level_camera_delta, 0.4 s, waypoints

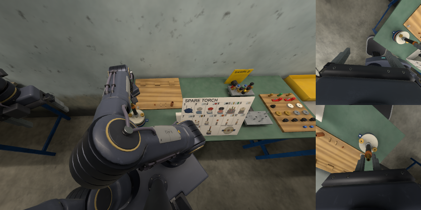R -149 516 316, 0 100 0, -76 0 -65, 21. L -408 356 165, 0 100 0, 85 0 52, 110. Base. Head -32 59. Camera 764, 0 86 52, 100 0 0

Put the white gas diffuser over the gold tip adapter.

R499472509500474500500 L500500500500500500500 B500500500 E500500
